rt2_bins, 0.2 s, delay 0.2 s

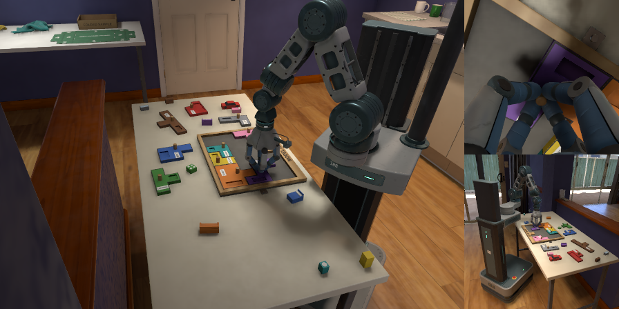R 214 -254 40, 0 0 -100, 61 -79 0, 7, tips 0 -14 157, 13 0 157, 0 12 157, -13 0 158. Base. Camera 1063 204 729, -68 -47 -56, -58 81 3

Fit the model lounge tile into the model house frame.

0 128 128 129 128 128 128 239 128 118 132 143 128 135 128 143 135 113 128 136 128 128 128
